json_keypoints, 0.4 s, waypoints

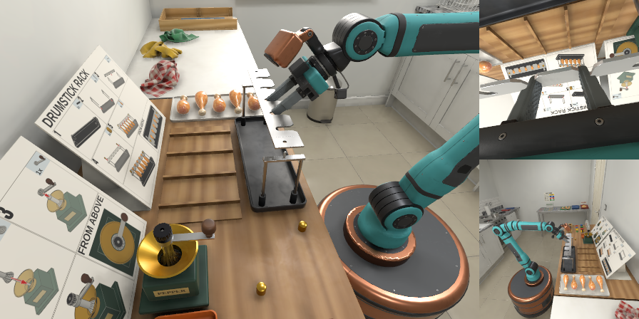R 520 -120 1063, 72 -16 -68, 22 98 0, 49. Camera 798 410 1394, -25 -71 -65, -95 33 1
{"arm": {"points": [433.6, -101.1, 1145.1, 512.1, -153.8, 1063.4, 527.0, -86.2, 1063.4]}}

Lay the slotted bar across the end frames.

{"arm": {"points": [429.2, -101.4, 1128.1, 508.8, -149.2, 1046.6, 521.2, -91.5, 1046.2]}}
